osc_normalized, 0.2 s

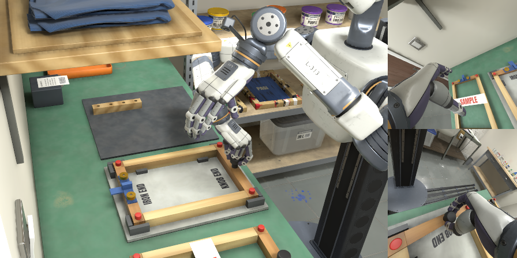R 404 0 80, 0 0 -100, -65 76 0, 25, tips 15 25 124, 24 65 125, 7 66 125, -10 42 56, -22 42 51. L 611 255 412, 0 0 -100, -97 -24 0, 96, tips 15 12 123, 21 -106 124, 4 -106 125, -13 -107 122, -28 -104 102. Base. Camera 946 982 924, -31 -77 -56, -94 35 5

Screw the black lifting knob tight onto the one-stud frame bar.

[0.002, -0.002, 0.000, 0.000, -0.001, -0.472, 0.78, 0.000, 0.000, 0.000, 0.000, 0.000, 0.000, 0.000, 0.000, 0.000, 0.000, 0.000, 0.000, 0.000, 0.000, 0.000, 0.000, 0.000, 0.000, 0.000, 0.000, 0.000, -1.00, 0.000, 0.000, 0.000, 0.000, 0.000, 0.000, 0.000, 0.000, 0.000, 0.000, 0.000, 0.000, 0.000, 0.000, 0.000, 0.000, 0.000, 0.000]
